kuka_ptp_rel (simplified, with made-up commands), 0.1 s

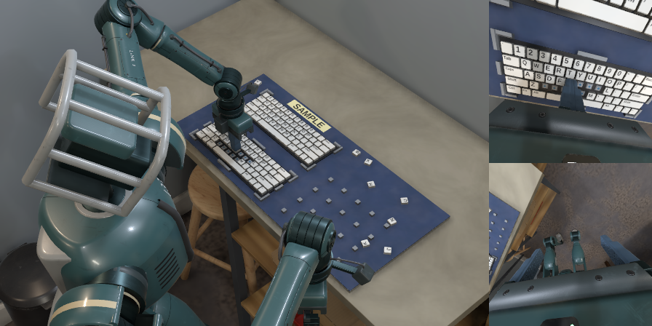R joints 120 41 -95 109 -63 97 -111, 389 -148 289, 0 0 -100, 0 -100 0, 110. L joints 37 119 -76 122 92 -49 47, 203 506 32, 1 1 -100, 65 -76 0, 0. Torso joints 372. Base. Camera 385 -846 1395, -8 68 -72, 100 4 -7

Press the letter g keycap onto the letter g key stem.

L: PTP_REL {A1 0.24, A2 0.68, A3 0.51, A4 0.36, A5 0.67, A6 -0.59, A7 -0.39}
L: GRIP(0.1)
